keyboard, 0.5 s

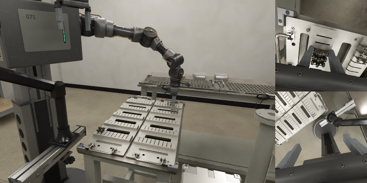R -245 -22 743, 0 100 0, -61 0 -79, 110. L 250 437 1110, 0 100 0, -28 0 -96, 39. Base. Camera 479, 1 31 95, 100 -2 0

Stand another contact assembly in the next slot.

L> a1 r16 x10
